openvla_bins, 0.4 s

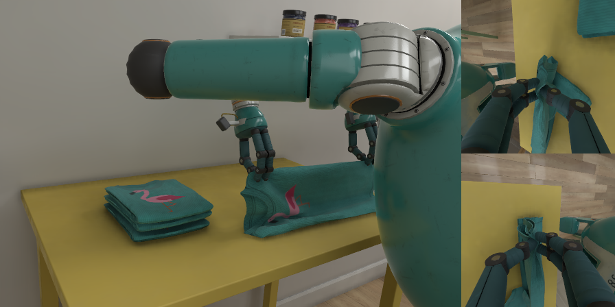R 374 16 1048, 19 97 -12, 54 -20 -82, 0, tips 0 -10 145, 12 3 146, -12 3 146. L 62 45 843, 19 98 -12, -53 20 83, 0, tips 0 10 145, 12 -5 147, -12 -4 147. Base. Camera 1138, 7 -96 -25

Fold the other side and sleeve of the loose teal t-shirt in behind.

120 141 143 120 129 121 0 128 128 128 128 128 128 128 128 128 119 140 144 119 129 124 0 128 128 128 128 128 128 128 128 128 128 128 128
